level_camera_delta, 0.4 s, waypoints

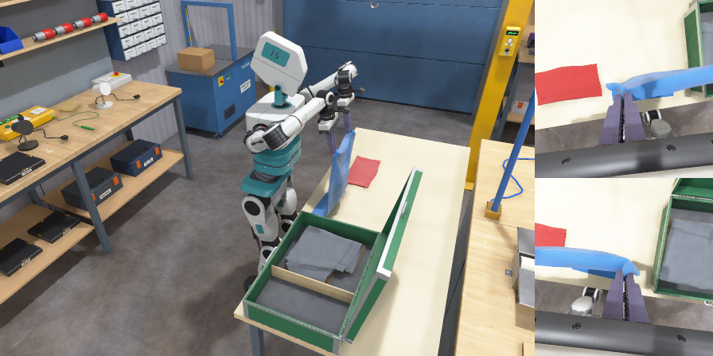R 260 927 1544, 19 98 -2, -45 7 -89, 4. L 360 927 1737, 12 98 -14, -46 -7 -89, 4. Base. Camera 1319, -2 57 82, 100 4 0

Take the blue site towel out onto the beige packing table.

R600605449508499517499 L600606449509501516499 B500500500
